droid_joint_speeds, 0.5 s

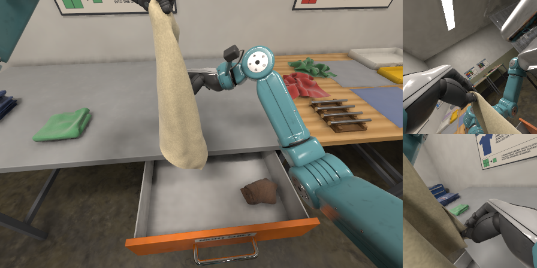R joints 63 8 -23 87 74 -79 34, 555 31 1009, -42 74 -53, 87 50 0, 0, tips 15 37 124, 21 48 125, 5 45 125. L joints 103 17 -48 60 141 -87 -46, 496 14 1219, -32 -60 -73, 21 71 -67, 0, tips 16 -40 124, 22 -50 125, 4 -43 124. Torso joints 212. Base. Head -6 46. Camera 190 -8 1266, 69 -7 -72, -10 -99 0

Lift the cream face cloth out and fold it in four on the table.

[0.00, 0.00, 0.00, 0.00, 0.00, 0.00, 0.00, 1.00, 0.000, 0.000, 0.000, 0.000, 0.000, 0.000, 0.000, 0.000, 0.000, 0.00, 0.00, 0.00, 0.00, 0.00, 0.00, 0.00, 1.00, 0.000, 0.000, 0.000, 0.000, 0.000, 0.000, 0.000, 0.000, 0.000, 0.000, 0.000, 0.000, 0.000, 0.00, 0.00]
